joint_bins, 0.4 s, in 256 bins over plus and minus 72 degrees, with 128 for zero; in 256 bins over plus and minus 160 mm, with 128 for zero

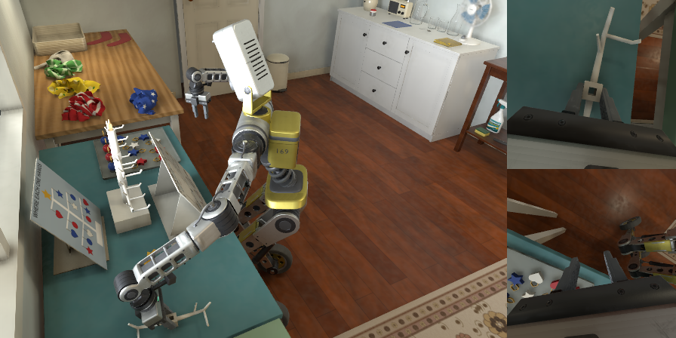R joints 79 75 -68 117 94 -107 -34, 351 -345 170, -9 -5 -99, -97 25 7, 45. L joints 86 88 -111 52 -79 94 -11, 204 664 37, -37 -18 -91, -44 90 0, 29. Torso joints 296. Base. Camera -92 1265 1026, 9 -81 -58, -99 -13 2

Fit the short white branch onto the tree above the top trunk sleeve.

128 128 128 128 128 128 128 105 143 143 149 152 126 142 162 0 128 128 128 128
